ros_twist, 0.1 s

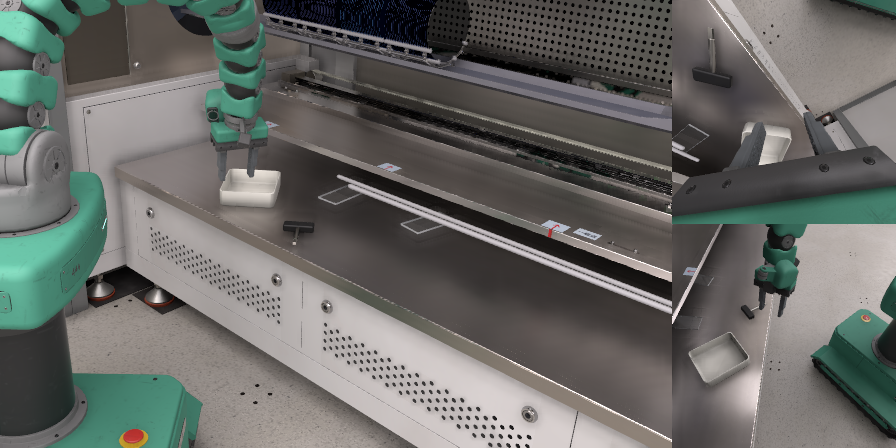R 327 453 528, -9 21 -97, -91 -41 0, 54. Camera 473 -1099 1135, 4 91 -42, 100 -3 4

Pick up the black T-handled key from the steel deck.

twist: {linear: {x: 0.143, y: -0.025, z: -0.039}, angular: {x: 0.07, y: 0.04, z: 0.98}}
gripper: {position: 0.054}
